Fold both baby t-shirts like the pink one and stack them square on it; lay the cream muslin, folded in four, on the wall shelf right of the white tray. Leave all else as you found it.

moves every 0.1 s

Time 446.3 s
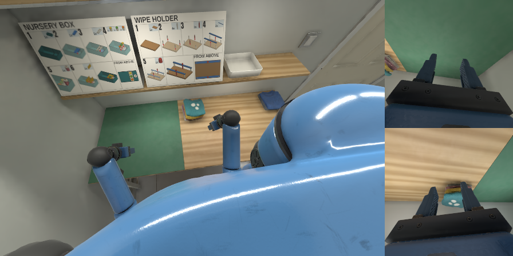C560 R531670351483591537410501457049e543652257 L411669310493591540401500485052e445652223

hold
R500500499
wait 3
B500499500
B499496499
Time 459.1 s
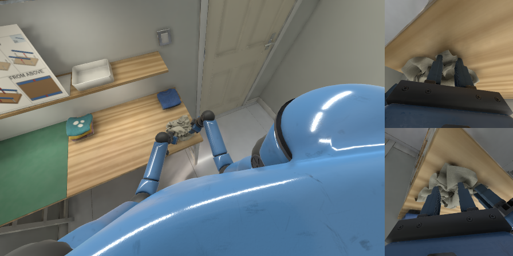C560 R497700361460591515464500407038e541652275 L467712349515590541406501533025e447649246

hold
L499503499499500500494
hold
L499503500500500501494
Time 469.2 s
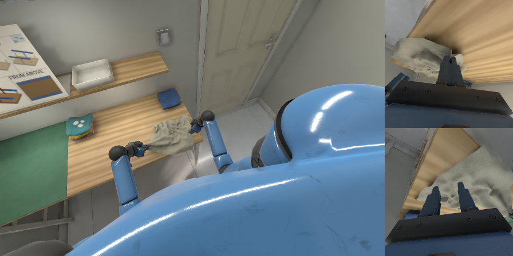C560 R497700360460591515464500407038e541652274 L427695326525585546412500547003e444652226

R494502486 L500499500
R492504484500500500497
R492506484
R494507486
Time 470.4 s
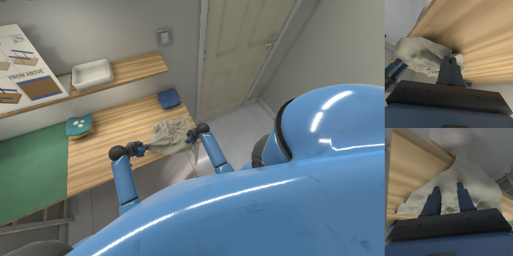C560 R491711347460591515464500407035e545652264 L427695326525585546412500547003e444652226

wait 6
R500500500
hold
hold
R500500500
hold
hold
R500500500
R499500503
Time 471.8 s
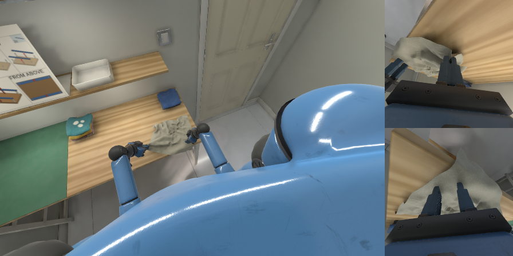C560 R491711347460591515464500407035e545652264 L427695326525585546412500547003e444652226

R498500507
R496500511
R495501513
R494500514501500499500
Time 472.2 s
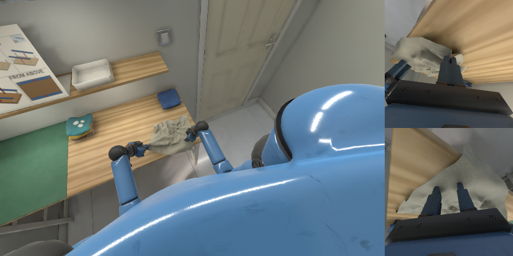C560 R490711350460591515464500407035e543652269 L427695326525585546412500547003e444652226

R495500514
R495500514
R495501513
R494501514
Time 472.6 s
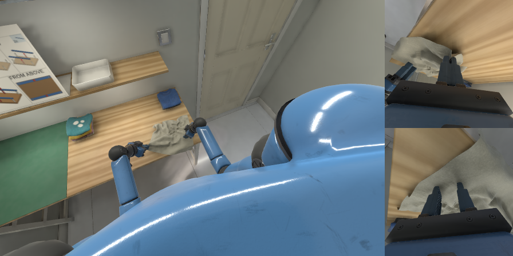C560 R487711357461591516464501407035e540652275 L427695326525585546412500547003e444652226

R494501514
R495500514
R495500514
R495500513
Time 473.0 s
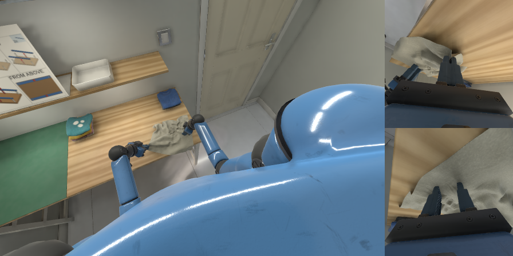C560 R484712364461591515464501407035e538651281 L427695326525585546412500547003e444652226

R494500514
R494500514
R495500513
R496500511
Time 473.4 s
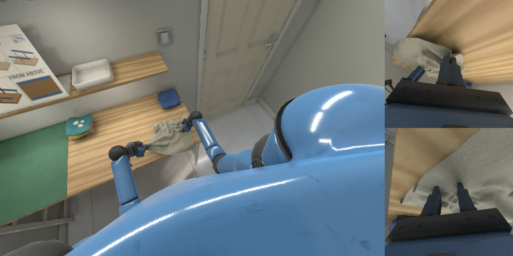C560 R482712370461591515464501407036e535650287 L427695326525585546412500547003e444652226

R498500507
R499500503
hold
R500500500
hold
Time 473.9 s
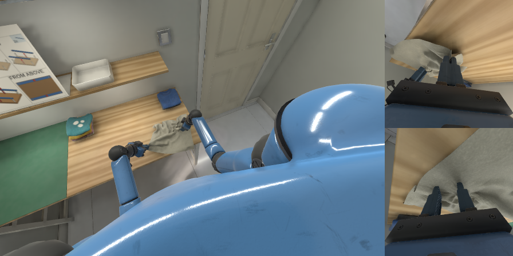C560 R481712372461591515464501407036e534649289 L427695326525585546412500547003e444652226

hold
R500501500
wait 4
R500502500
hold
hold
R499501502
R498501504
R497501508
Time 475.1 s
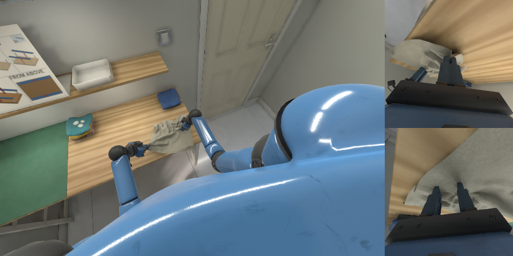C560 R481712373461591515464501407036e534649290 L427695327525585546412500547003e444652226

R496501511
R495501512
R494501512
R494501513
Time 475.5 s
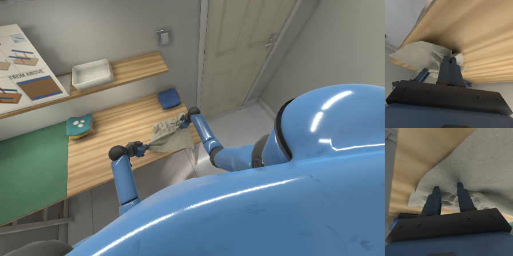C560 R479712378461591515464500407036e532647296 L427695327525585546412500547003e444652226

R495501513
R495501513
R495501513
R495501512500501501500
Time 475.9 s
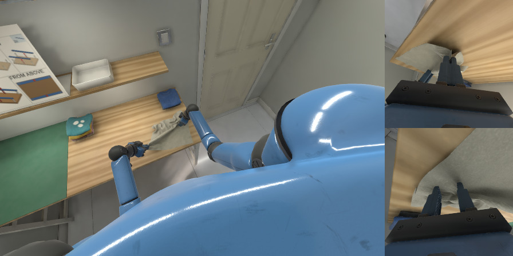C560 R477712383461591515464500407036e529645301 L427695327525585546412500547003e444652226

R495502512
R495502513500500500500
R494501513
R495501511
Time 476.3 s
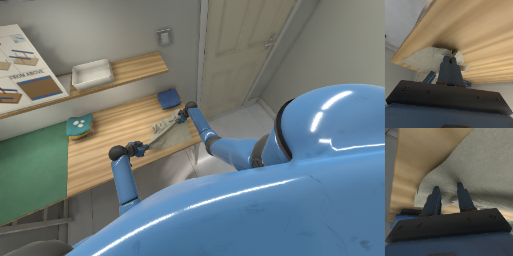C560 R474712389460591515464500407036e527642308 L427695327525585546412500547003e443652227

R496501508
R498501505
hold
hold
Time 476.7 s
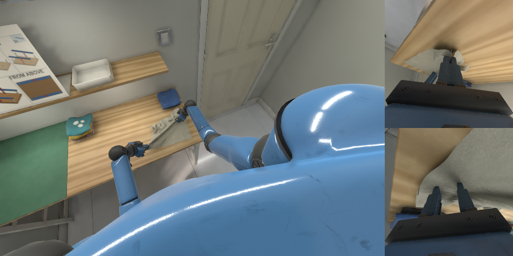C560 R473712391461591515464500407036e526640310 L427695327525585546412500547003e444652226

R501492500500501500500
R502483499
R504479496500502500500
R506479492500502500500
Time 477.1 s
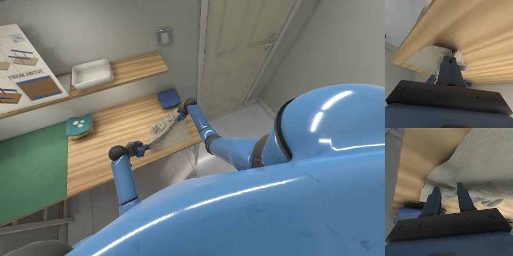C560 R474706390461591516462500407035e527642307 L427695326525585546412500547003e444652226

R508484486
R510490479
R512494473
R514495470
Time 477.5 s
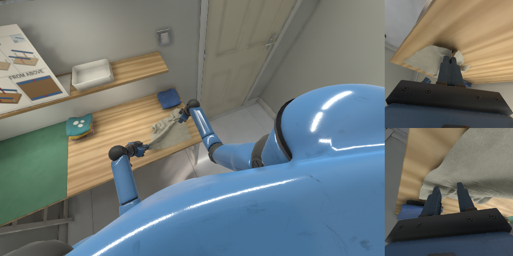C560 R479701381461591516461500408035e531647297 L427695326525585546412500547003e444652226

R515497468500500500500
R515498468
R514500469
R512503472
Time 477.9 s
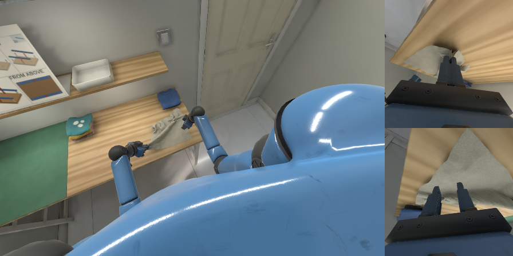C560 R485700367461591517461500408035e537651283 L427695326525585546412500547003e444652226

R511506472
R511507473
R509506479
R506505486
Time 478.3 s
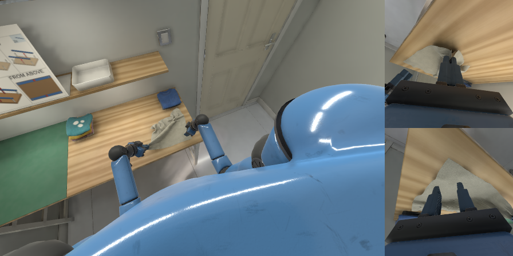C560 R490702356461591516461500408035e542652272 L427695326525585546412500547003e444652226

R502503493
hold
hold
hold
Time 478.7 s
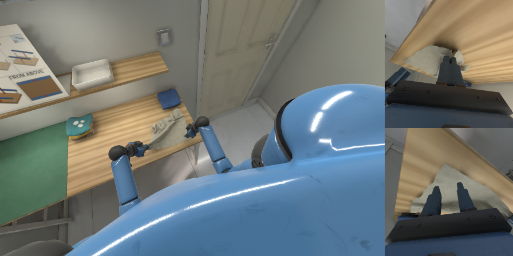C560 R490703354461591516461500408035e542652270 L427695326525585546412500547003e444652226

R500503499
R500506499
R499509498500501500500
R499511499
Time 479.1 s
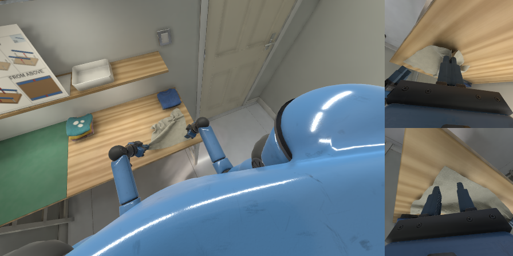C560 R490706354461591517461500408035e542652270 L427695326525585546412500547003e444652226

R500512499
R500511500
R500509500
R500506500
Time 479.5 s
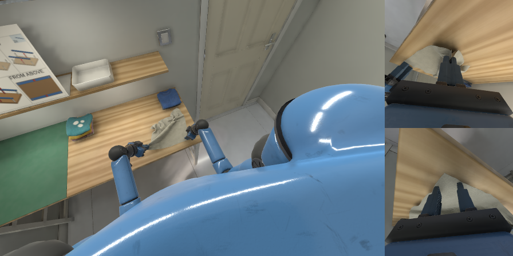C560 R490711353461591517461500408035e542652269 L427695326525585546412500547003e444652226

hold
hold
R500500500
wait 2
R500501500
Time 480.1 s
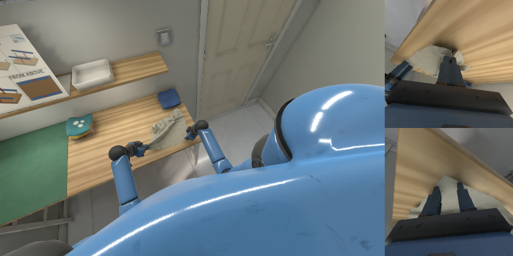C560 R490712354461591517460500408035e542652270 L427695326525585546412500547003e444652226

R500502500
R500502500
R500502499
R500503499
hold
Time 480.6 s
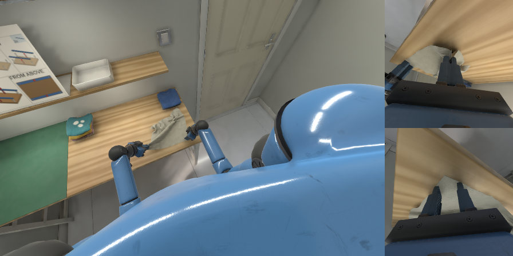C560 R490712354461590517461500408035e542652270 L427695327525585546412500547003e444652226

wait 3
R500503500500500500493
hold
hold
R500502499500500500504
hold
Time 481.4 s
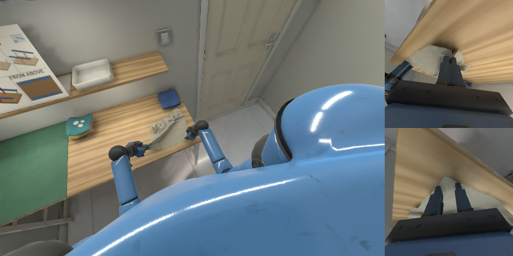C560 R490712354461590517461500408029e542652270 L427695327525585546412500547003e444652226

R500503500
R500503500500500499494
hold
hold
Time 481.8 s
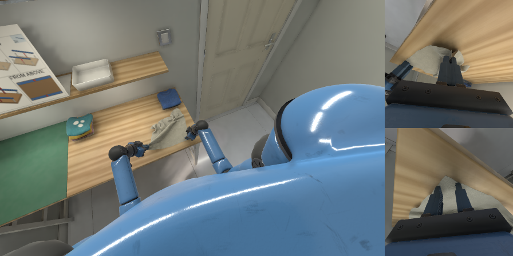C560 R490712354461591517461501408029e542652270 L427695327525585546412500547003e444652227

hold
R501502500
hold
R500503500500500500495
hold
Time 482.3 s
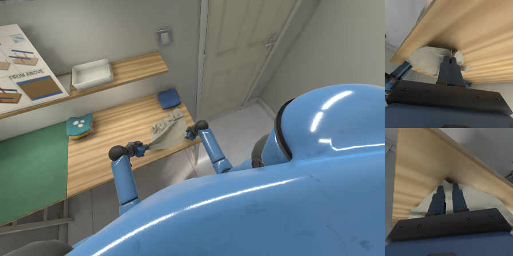C560 R490712354461591517461500408019e542652270 L427695327525585546412500547003e444652226

hold
hold
R500502500500500500494
hold
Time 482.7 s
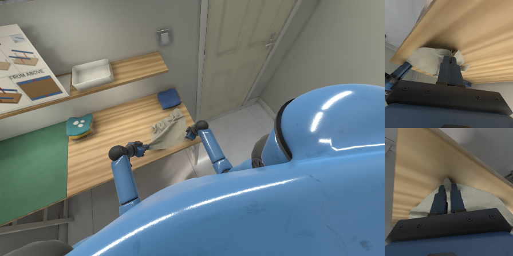C560 R490712354461590517461500408013e542652270 L427695327525585546412500547003e444652226

R500503500
hold
R501503499499500500496
hold
R500503500
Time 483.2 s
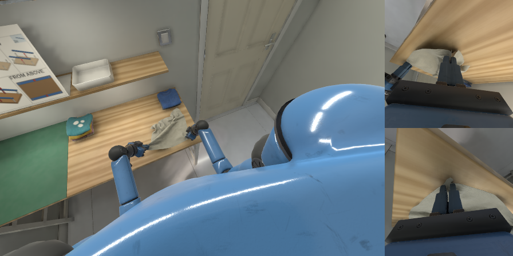C560 R490712354461590517461500408008e542652270 L427695327525585546412500547003e444652226

hold
R500502500500500499497
hold
R500503500500500500506
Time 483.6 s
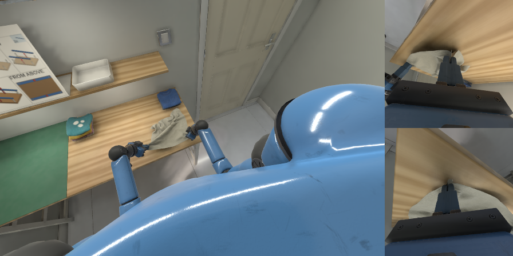C560 R490712354461591517461500408001e542652270 L427695327525585546412500547003e444652226

hold
hold
R501502500
R501502500500500500495
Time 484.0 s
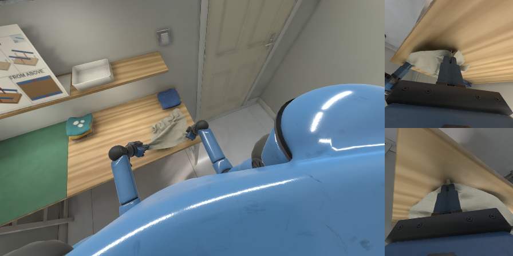C560 R490712354461591517461500408004e542652270 L427695327525585546412500547003e444652226

hold
R500503499
hold
hold
R500502500
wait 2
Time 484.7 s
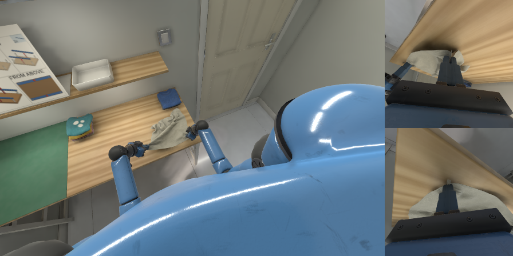C560 R490712354461590517461500408000e542652270 L427695327525585546412500547003e444652226

hold
R500503500
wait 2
R500499500
R500497500
R500494501
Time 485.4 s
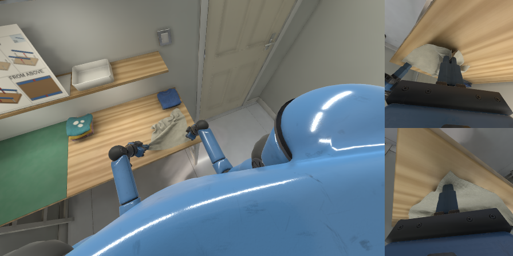C560 R490711354461591517461500408000e542652269 L427695326525585546412500547003e444652226

R501491500
R500489500
R500490500
R500490501
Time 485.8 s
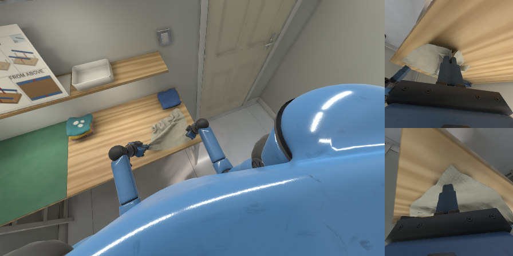C560 R490708354461591517461500408000e542652270 L427695326525585546412500547003e444652226

R500490501
R500492501499499499500
R500495501
R500497500500500500500
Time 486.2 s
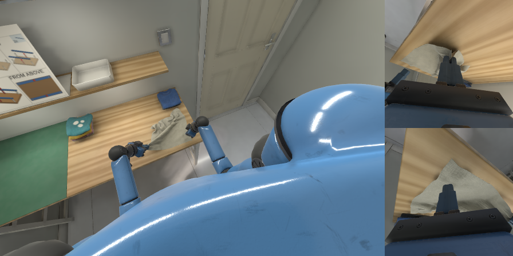C560 R490704354462591516461500408000e542652270 L427695326525585546412500547003e444652226

hold
hold
hold
R501501498499501498510
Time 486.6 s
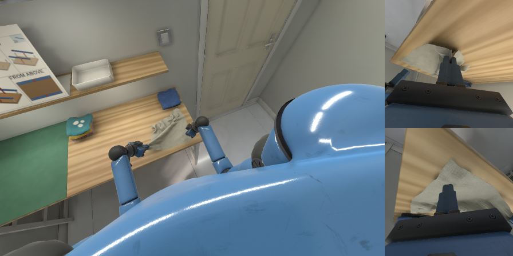C560 R490704354461591516461500408000e542652270 L427695326525585546412500547003e444652226

R502502496498501495519
R502502494497501492500
R502503493495502490532
R502504493495502489500
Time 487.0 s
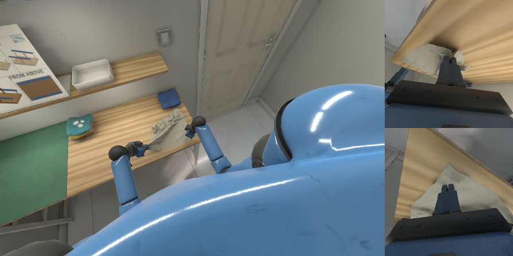C560 R491705352472595512459500409009e541652272 L427695326525585546412500547003e444652226

R502505494495502489536
R502506496495502490500
R501506498496501491508
R501506499497501493500
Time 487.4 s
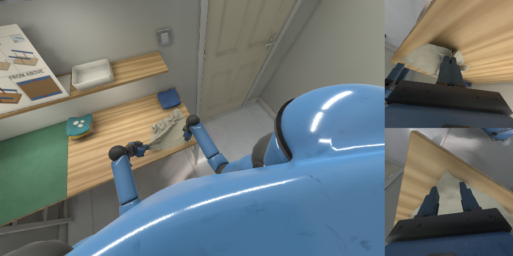C560 R492707350488599506457500410046e538652277 L427695326525585546412500547003e444652226

R500508499
R500509500
R500509499
R500507499
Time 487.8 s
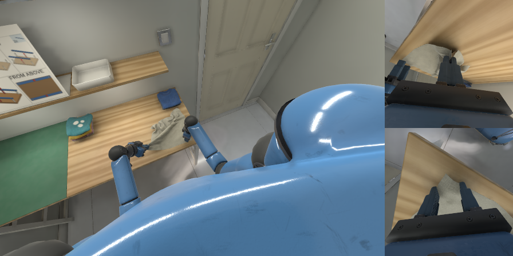C560 R492711350490599505456500410046e537652278 L427695326525585546412500547003e444652226

R500505500
R500503501
hold
hold
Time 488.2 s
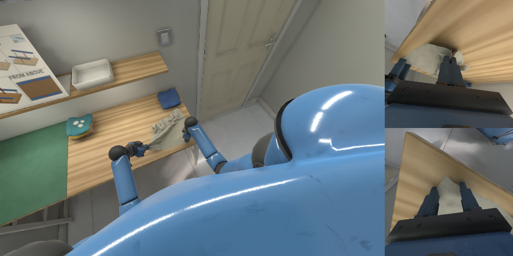C560 R492713350490599505456500410046e537652278 L427695326525585546412500547003e444652226

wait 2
R500501499
R500503499
R500504500
R500504500
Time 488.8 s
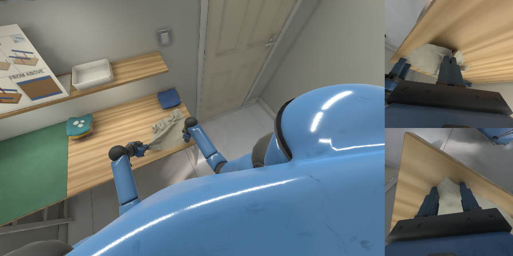C560 R492713350490599505456500410046e537652278 L427695327525585546412500547003e444652226

hold
hold
R500503500
hold
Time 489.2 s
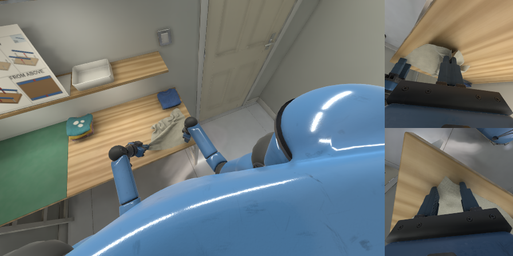C560 R492713350491599505456500410046e537652278 L427695327525585546412500547003e444652226

hold
R501503500500500500492
hold
R500503500
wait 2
